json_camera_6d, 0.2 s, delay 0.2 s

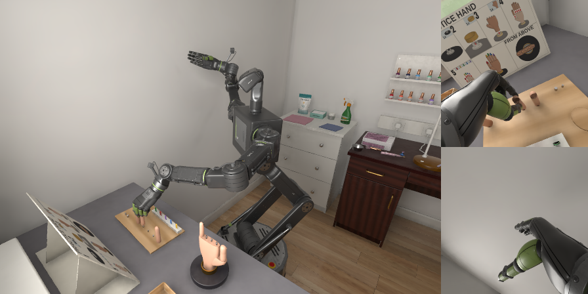R -135 -505 1373, -74 1 -67, -60 -46 66, 96, tips 15 -12 123, 21 106 124, 4 106 125, -13 107 122, -28 104 102. L -337 283 1061, -23 82 53, 68 -26 69, 5, tips 15 -32 124, 16 -59 126, 6 -44 65, -10 -41 58, -21 -40 52. Base. Camera 789, 1 -91 -42
{"right": {"position": [-0.135, -0.505, 1.373], "rotation": [0.300, -0.890, -0.343, -0.599, -0.455, 0.659], "gripper": 0.096, "thumb": [0.015, -0.012, 0.123], "index": [0.021, 0.106, 0.124], "middle": [0.004, 0.106, 0.125], "ring": [-0.013, 0.107, 0.122], "little": [-0.028, 0.104, 0.102]}, "left": {"position": [-0.337, 0.283, 1.061], "rotation": [-0.702, -0.511, 0.496, 0.675, -0.257, 0.691], "gripper": 0.005, "thumb": [0.015, -0.032, 0.124], "index": [0.016, -0.059, 0.126], "middle": [0.006, -0.044, 0.065], "ring": [-0.010, -0.041, 0.058], "little": [-0.021, -0.040, 0.052]}, "base": [0.000, 0.000, 0.000]}

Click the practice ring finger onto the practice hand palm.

{"right": {"position": [-0.135, -0.505, 1.373], "rotation": [0.300, -0.890, -0.343, -0.599, -0.455, 0.658], "gripper": 0.096, "thumb": [0.015, -0.012, 0.123], "index": [0.021, 0.106, 0.124], "middle": [0.004, 0.106, 0.125], "ring": [-0.013, 0.107, 0.122], "little": [-0.028, 0.104, 0.102]}, "left": {"position": [-0.290, 0.259, 1.026], "rotation": [-0.720, -0.503, 0.478, 0.655, -0.265, 0.708], "gripper": 0.000, "thumb": [0.016, -0.039, 0.122], "index": [0.017, -0.051, 0.123], "middle": [0.006, -0.045, 0.064], "ring": [-0.010, -0.043, 0.057], "little": [-0.021, -0.041, 0.051]}, "base": [0.000, 0.000, 0.000]}
